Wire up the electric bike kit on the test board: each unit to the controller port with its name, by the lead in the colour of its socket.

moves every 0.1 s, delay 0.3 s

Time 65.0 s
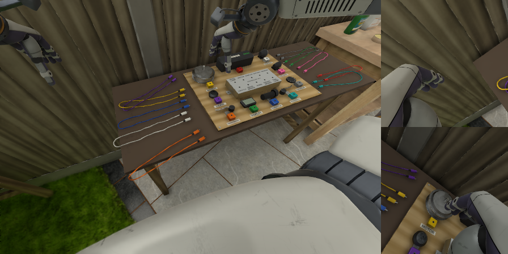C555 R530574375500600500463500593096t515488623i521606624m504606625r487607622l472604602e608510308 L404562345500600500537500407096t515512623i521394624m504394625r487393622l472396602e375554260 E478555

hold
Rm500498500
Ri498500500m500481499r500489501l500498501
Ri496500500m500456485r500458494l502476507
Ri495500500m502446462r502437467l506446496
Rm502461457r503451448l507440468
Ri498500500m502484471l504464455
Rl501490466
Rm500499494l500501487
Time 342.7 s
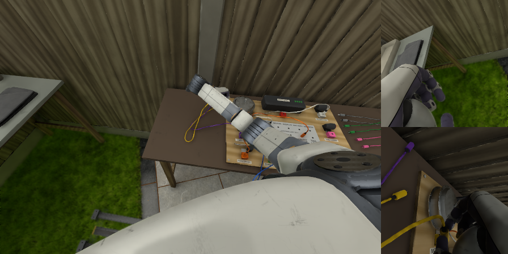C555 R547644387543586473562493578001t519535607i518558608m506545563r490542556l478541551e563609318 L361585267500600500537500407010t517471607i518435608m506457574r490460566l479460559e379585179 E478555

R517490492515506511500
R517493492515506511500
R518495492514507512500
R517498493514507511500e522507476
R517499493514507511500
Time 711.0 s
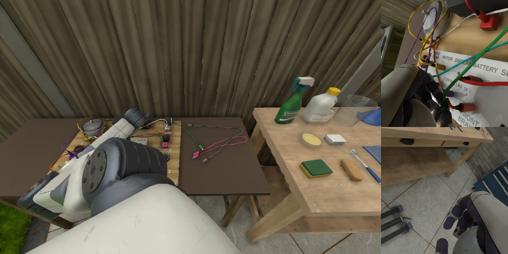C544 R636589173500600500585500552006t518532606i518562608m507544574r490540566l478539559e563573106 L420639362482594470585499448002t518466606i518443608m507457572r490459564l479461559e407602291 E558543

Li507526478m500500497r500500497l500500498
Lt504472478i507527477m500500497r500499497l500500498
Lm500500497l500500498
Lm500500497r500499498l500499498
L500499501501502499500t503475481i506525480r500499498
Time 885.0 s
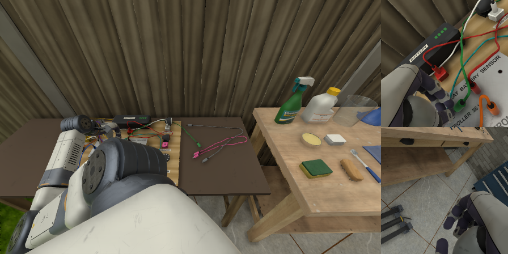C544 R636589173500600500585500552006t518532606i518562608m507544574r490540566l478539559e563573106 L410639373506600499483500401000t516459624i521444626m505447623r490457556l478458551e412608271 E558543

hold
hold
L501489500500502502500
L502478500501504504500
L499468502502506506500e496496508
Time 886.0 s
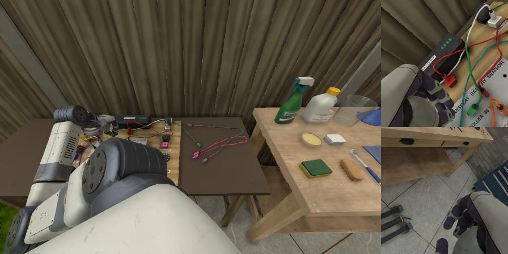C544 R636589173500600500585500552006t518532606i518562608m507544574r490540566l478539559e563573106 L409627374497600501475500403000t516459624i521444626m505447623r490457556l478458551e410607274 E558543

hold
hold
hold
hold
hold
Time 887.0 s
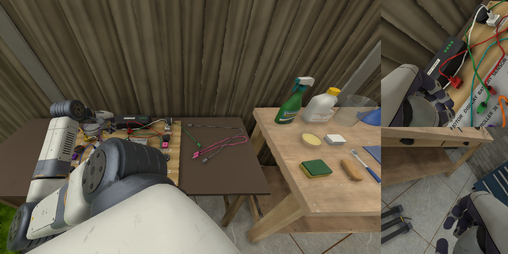C544 R636589173500600500585500552006t518532606i518562608m507544574r490540566l478539559e563573106 L407624375491600503469500405000t516459624i521444626m505447623r490457556l478458551e410606276 E558543

Lt499509502i499488502m500504495
Lt499526504i498472503m500512480r500501502l500501501
Lt499543501i496462499m500512463r500502504
Lt501537498i496469496m501503461r500501506l500501504
Lt501528495i497478495m501498476r500501507l500501505
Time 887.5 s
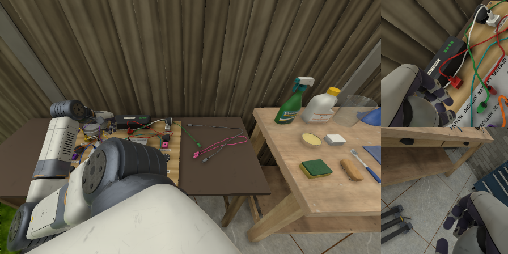C544 R636589173500600500585500552006t518532606i518562608m507544574r490540566l478539559e563573106 L407624375491600503469500405006t515464625i520436628m505450619r490457556l478458551e410606276 E558543

Ll500501504
Lm500499496r500501503
Lm500499498r500500502l500500502
hold
Lr500500501
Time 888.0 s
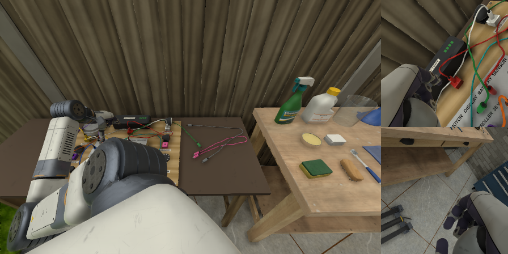C544 R636589173500600500585500552006t518532606i518562608m507544574r490540566l478539559e563573106 L407624374491600503469500405070t516511623i516394624m506458576r490459564l478460557e410606276 E558543

Ll501501502
Lt499500500
Ll501501501
L502502500500501501500t499485502i499509502
L508507499502504504500t500483500i500512502
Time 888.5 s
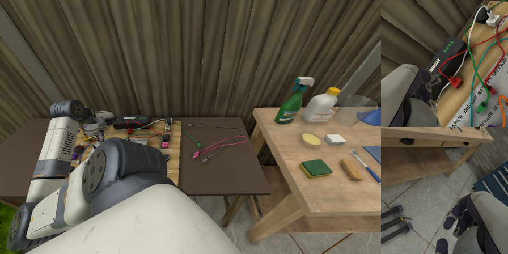C544 R636589173500600500585500552006t518532606i518562608m507544574r490540566l478539559e563573106 L407624374491600503469500405072t516513623i516394624m506457575r490460566l478460559e410606276 E558543

L514513498503507507500t500486498i500513501
L517516497503509508500t500491492i500511494
L514513498503508507500t501489484i500510488
L508507499t501490486i501511483
Lt501489490i501510488
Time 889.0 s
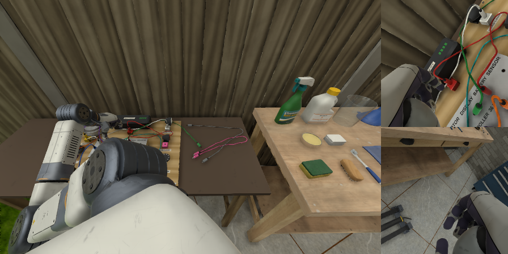C544 R636589173500600500585500552006t518532606i518562608m507544574r490540566l478539559e563573106 L411627374485599506464500407047t515495622i515409626m506457575r490460566l479461560e411607274 E558543

L500500500500500500500t501489496i501510494
Lt500495499i500502499
Lt500498499i501503499m500500499r500500499l500500499
Lt500501500i501505500m500499500r499500500l499500500
Lt500499500i500505500r499500500l500500501
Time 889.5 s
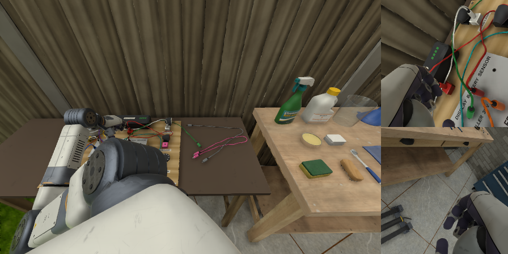C544 R636589173500600500585500552006t518532606i518562608m507544574r490540566l478539559e563573106 L413630374481598509458500409021t517477606i517427608m506457575r490460566l479461560e412609272 E558543

Lt500498500i500501500l500500501
Lt500496499i500503499m500500499r500500499l501500499
Lt500499500i500501500m500501500r501500500l501500500
Lt500499500i500503500m500501500l500500499
Li500499501l500500501
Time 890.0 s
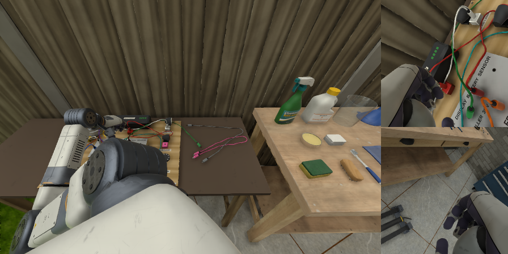C544 R636589173500600500585500552006t518532606i518562608m507544574r490540566l478539559e563573106 L413630374481598509458500409018t517476606i517431607m506456574r489460566l478461560e412609272 E558543

hold
Li500499500
hold
hold
Ll500500499
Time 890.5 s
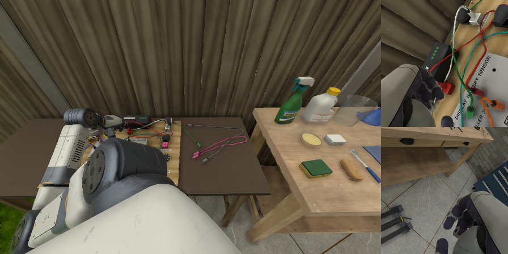C544 R636589173500600500585500552006t518532606i518562608m507544574r490540566l478539559e563573106 L413630374481598509458500409015t517474606i517432608m506457574r490460566l479461560e412609272 E558543

hold
hold
hold
hold
hold
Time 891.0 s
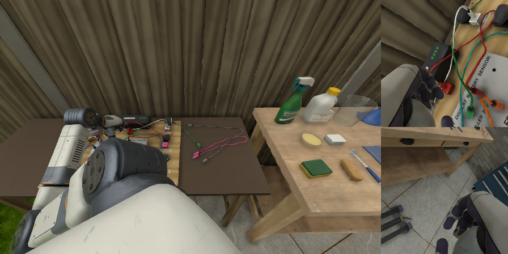C544 R636589173500600500585500552006t518532606i518562608m507544574r490540566l478539559e563573106 L413630374481598509458500409015t517474606i517432607m506457574r490460566l478461559e412609272 E558543

hold
hold
hold
hold
hold
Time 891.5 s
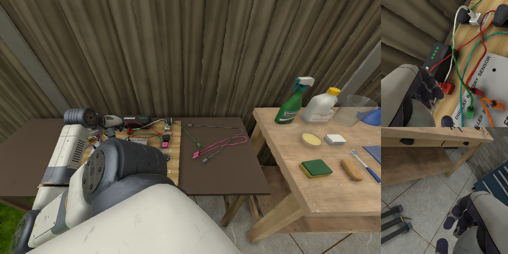C544 R636589173500600500585500552006t518532606i518562608m507544574r490540566l478539559e563573106 L413630374481598509458500409015t517474606i517432607m506457574r490460566l478461559e412609272 E558543

hold
hold
hold
hold
hold
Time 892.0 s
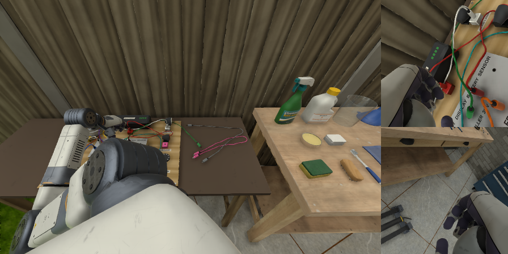C544 R636589173500600500585500552006t518532606i518562608m507544574r490540566l478539559e563573106 L413630374481598509458500409015t517474606i517432607m506457574r490460566l478461559e412609272 E558543

hold
hold
hold
hold
hold
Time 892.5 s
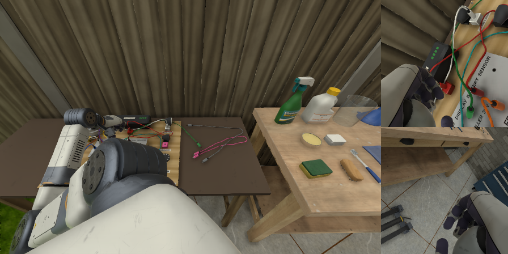C544 R636589173500600500585500552006t518532606i518562608m507544574r490540566l478539559e563573106 L413630374481598509458500409015t517474606i517432607m506457574r490460566l478461559e412609272 E558543

hold
hold
hold
L500510501
L500520501t500497500i500503499m500500499r500500499
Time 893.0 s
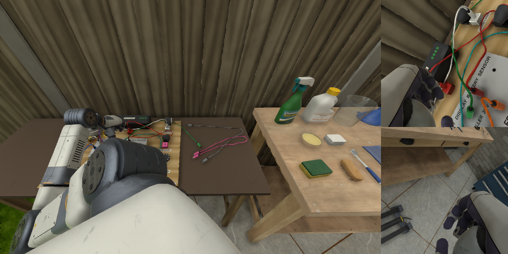C544 R636589173500600500585500552006t518532606i518562608m507544574r490540566l478539559e563573106 L413630374481598509458500409015t517474606i517432607m506457574r490460566l478461559e412609272 E558543

L500526500t501497500i500503500m500499500r499500500
L500525500i501503499m500500499
L500522500t501499501i500501501m500500501r500500501
L501518500t500498499i500503499m500500499r500500499
L500514500t500501500i499500500m500500501r501500500
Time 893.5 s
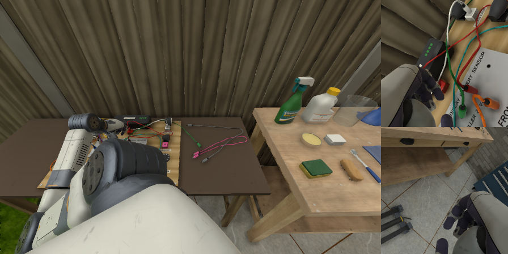C544 R636589173500600500585500552006t518532606i518562608m507544574r490540566l478539559e563573106 L413637374481598509459500409011t517472606i517434607m506456574r490460566l478461559e414611271 E558543

L500512500t501499500
Li500499501r500500501
Lt503499501
hold
Lt505500500
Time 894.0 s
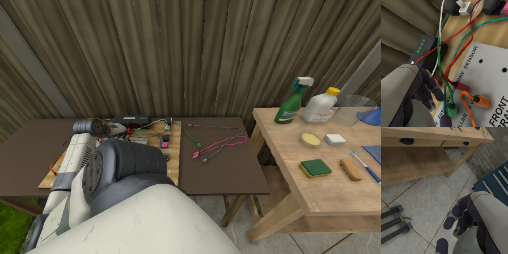C544 R636589173500600500585500552006t518532606i518562608m507544574r490540566l478539559e563573106 L413642375480598509458500409011t515472606i518435607m506457574r491460566l478461559e416613271 E558543

hold
hold
Lt506500500
hold
hold
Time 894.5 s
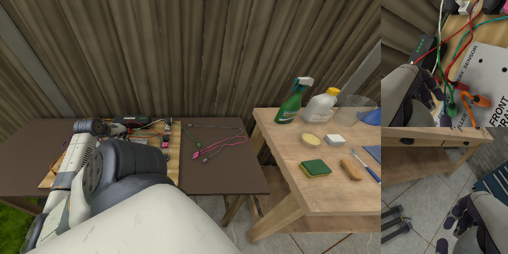C544 R636589173500600500585500552006t518532606i518562608m507544574r490540566l478539559e563573106 L413642375480598508458499409010t515471606i518435608m506457574r490460566l478461559e416613271 E558543

hold
Lt506500500
hold
hold
hold
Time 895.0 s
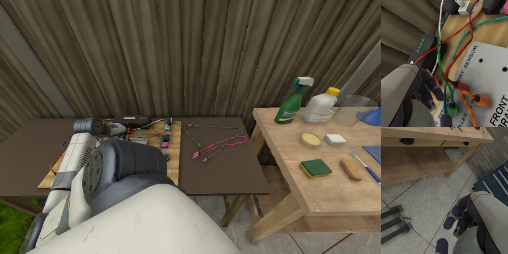C544 R636589173500600500585500552006t518532606i518562608m507544574r490540566l478539559e563573106 L413642375480598508458499409010t516471606i518435608m506457574r490460566l478461559e416613271 E558543

hold
Lt506501501
hold
hold
hold
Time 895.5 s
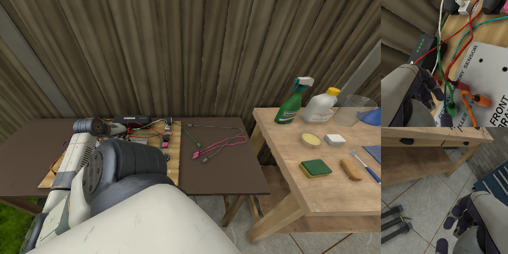C544 R636589173500600500585500552006t518532606i518562608m507544574r490540566l478539559e563573106 L413642375480598508458499409010t517471606i518435608m506457574r490460566l478461559e416613271 E558543

hold
hold
hold
hold
hold
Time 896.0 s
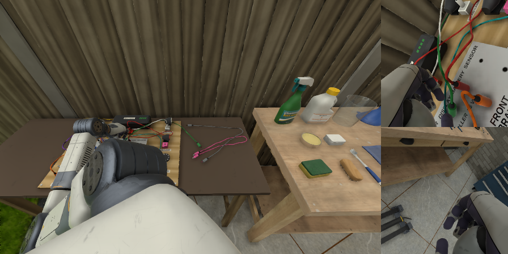C544 R636589173500600500585500552006t518532606i518562608m507544574r490540566l478539559e563573106 L413642375480598508458499409010t517471606i518435608m506457574r490460566l478461559e416612272 E558543

hold
L500502499
L500496499t506501500
L500496500
hold
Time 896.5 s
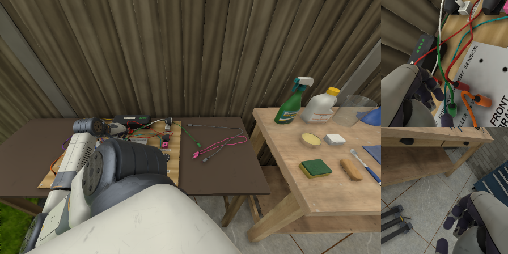C544 R636589173500600500585500552006t518532606i518562608m507544574r490540566l478539559e563573106 L413642375480598508458499409010t517471606i518435608m506457574r490460566l478461559e416612272 E558543

Lt502500500
Lt501500500
Lt500500501
hold
Lt499500500
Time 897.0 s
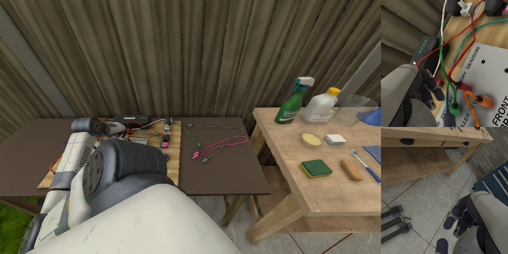C544 R636589173500600500585500552006t518532606i518562608m507544574r490540566l478539559e563573106 L413641374481598508458500409011t521472606i518435608m506457574r490460566l478461559e415612271 E558543

hold
hold
Lt499500500
hold
hold
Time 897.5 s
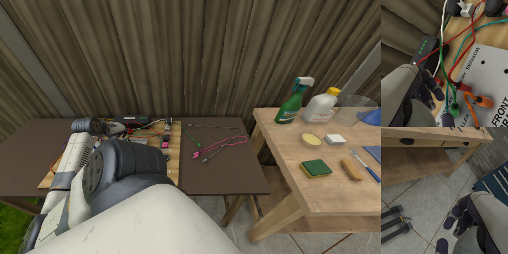C544 R636589173500600500585500552006t518532606i518562608m507544574r490540566l478539559e563573106 L413641374481598509458500409010t519471607i518435608m506457574r490460566l478461559e416612270 E558543

hold
hold
hold
hold
Lt500501499
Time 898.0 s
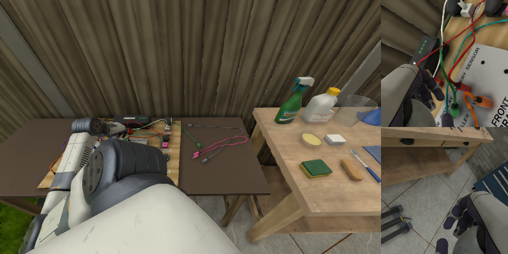C544 R636589173500600500585500552006t518532606i518562608m507544574r490540566l478539559e563573106 L413641374481598509458500409010t518471607i518435608m506457574r490460566l478461559e416612270 E558543

hold
Lt499501500
hold
hold
hold
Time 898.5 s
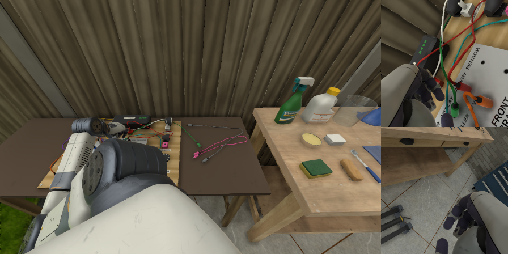C544 R636589173500600500585500552006t518532606i518562608m507544574r490540566l478539559e563573106 L413641374481598509458500409010t518471606i518435608m506457574r490460566l478461559e416612270 E558543

hold
hold
hold
hold
Lt501500501
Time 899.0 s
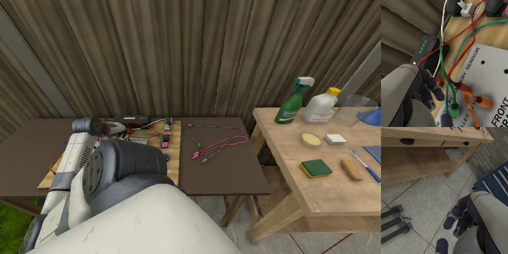C544 R636589173500600500585500552006t518532606i518562608m507544574r490540566l478539559e563573106 L413641374481598509458500409011t517471606i518435608m506457574r490460566l478461559e416612270 E558543

hold
hold
hold
hold
hold
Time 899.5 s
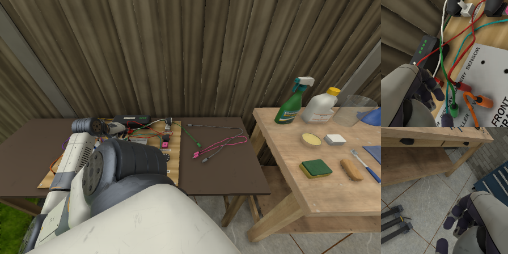C544 R636589173500600500585500552006t518532606i518562608m507544574r490540566l478539559e563573106 L413641374481598509458500409011t517471607i518435608m506457574r490460566l478461559e416612270 E558543

hold
Lt501500499
hold
hold
hold
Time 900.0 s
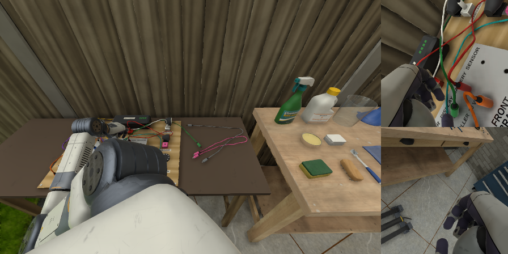C544 R636589173500600500585500552006t518532606i518562608m507544574r490540566l478539559e563573106 L413641374481598509458500409011t517471607i518435608m506457574r490460566l478461559e416612270 E558543

hold
hold
hold
hold
hold
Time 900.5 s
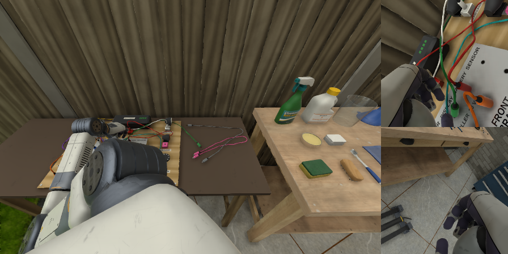C544 R636589173500600500585500552006t518532606i518562608m507544574r490540566l478539559e563573106 L413641374481598509458500409011t518471606i518435608m506457574r490460566l478461559e416612270 E558543

hold
hold
Lt500500501
hold
hold
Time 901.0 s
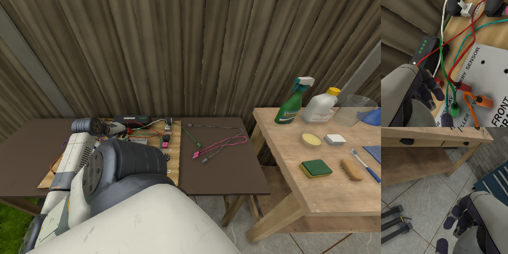C544 R636589173500600500585500552006t518532606i518562608m507544574r490540566l478539559e563573106 L413641374481598509458500409011t518471606i518435608m506457574r490460566l478461559e416612270 E558543

hold
hold
hold
Lt501499499
hold
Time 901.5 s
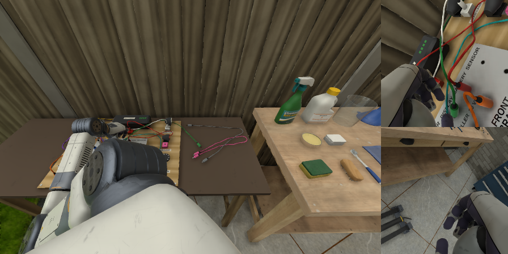C544 R636589173500600500585500552006t518532606i518562608m507544574r490540566l478539559e563573106 L413641374481598509458500409011t517471607i518435608m506457574r490460566l478461559e416612270 E558543

hold
hold
hold
hold
hold
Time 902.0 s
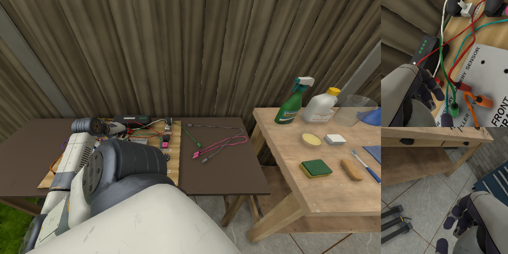C544 R636589173500600500585500552006t518532606i518562608m507544574r490540566l478539559e563573106 L413641374481598509458500409010t517471606i518435608m506457574r490460566l478461559e416612270 E558543

hold
hold
hold
hold
Lt501500501
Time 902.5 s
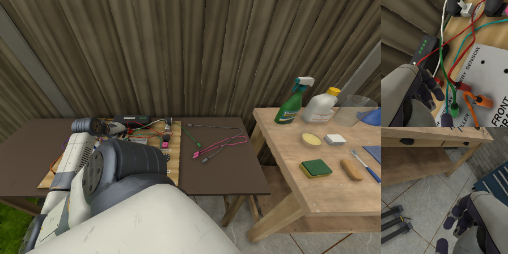C544 R636589173500600500585500552006t518532606i518562608m507544574r490540566l478539559e563573106 L413641374481598509458500409010t517471606i518435608m506457574r490460566l478461559e416612270 E558543

hold
hold
hold
hold
Lt500500499
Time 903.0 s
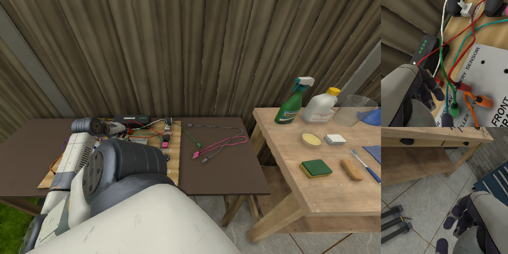C544 R636589173500600500585500552006t518532606i518562608m507544574r490540566l478539559e563573106 L413641374481598509458500409010t518471607i518435608m506457574r490460566l478461559e416612270 E558543

hold
hold
hold
hold
hold
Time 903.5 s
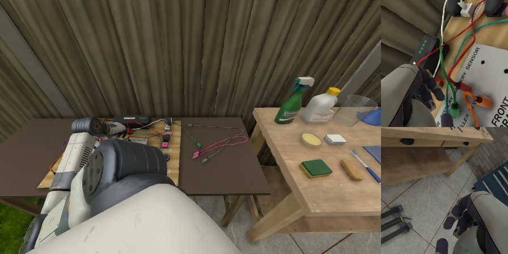C544 R636589173500600500585500552006t518532606i518562608m507544574r490540566l478539559e563573106 L413641374481598509458500409011t517471606i518435608m506457574r490460566l478461559e416612270 E558543

hold
hold
hold
hold
hold
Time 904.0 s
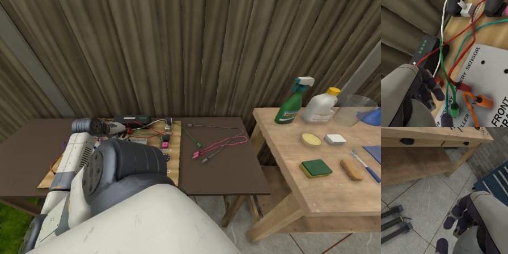C544 R636589173500600500585500552006t518532606i518562608m507544574r490540566l478539559e563573106 L413641374481598509458500409011t517471606i518435608m506457574r490460566l478461559e416612270 E558543

hold
hold
hold
Lt501500501
hold
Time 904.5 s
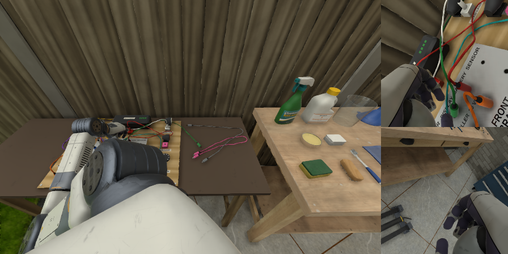C544 R636589173500600500585500552006t518532606i518562608m507544574r490540566l478539559e563573106 L413641374481598509458500409011t517471606i518435608m506457574r490460566l478461559e416612270 E558543

hold
hold
hold
hold
hold
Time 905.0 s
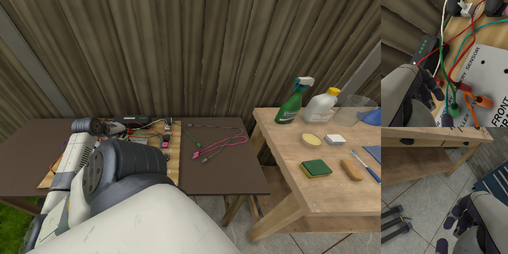C544 R636589173500600500585500552006t518532606i518562608m507544574r490540566l478539559e563573106 L413641374481598509458500409011t517471607i518435608m506457574r490460566l478461559e416612270 E558543

Lt501500499
hold
hold
hold
hold
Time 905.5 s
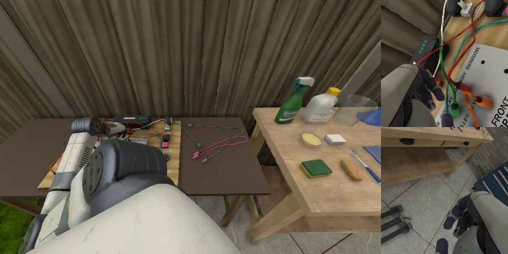C544 R636589173500600500585500552006t518532606i518562608m507544574r490540566l478539559e563573106 L413641374481598509458500409011t518471606i518435608m506457574r490460566l478461559e416612270 E558543

hold
hold
hold
hold
hold
